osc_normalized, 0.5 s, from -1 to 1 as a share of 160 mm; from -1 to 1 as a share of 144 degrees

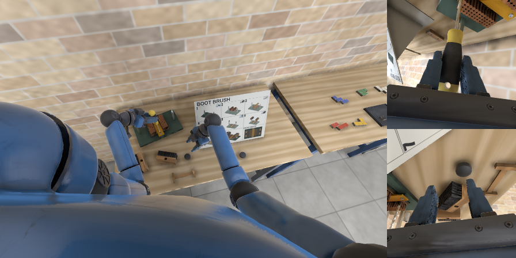R 433 132 97, -22 38 -90, -71 -69 -12, 48. L 482 362 200, 63 -38 -67, 45 89 -9, 32. Base. Head 17 59. Camera 95 20 875, 49 15 -86, 29 -96 0

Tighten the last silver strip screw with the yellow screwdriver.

[0.000, 0.000, 0.000, 0.000, 0.000, 0.000, -0.03, 0.005, 0.006, 0.126, 0.001, 0.008, 0.011, 0.99, 0.000, 0.000, 0.000, 0.000, 0.000]
